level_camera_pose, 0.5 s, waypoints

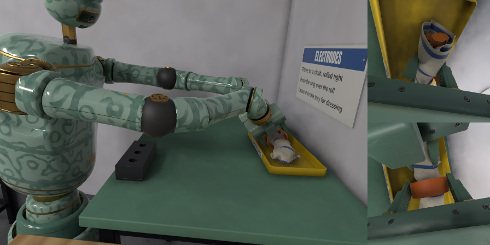R 312 277 754, 59 68 44, 77 -64 -5, 66. L 319 288 801, 61 74 -28, 76 -65 -4, 35. Base. Camera 1184, 1 30 95, 100 -3 0
R578569438559568544577436495066 L580572450561574472576435496035 B500500500

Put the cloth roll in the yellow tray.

R578570438560567543576436495052 L579573450561574472576436495025
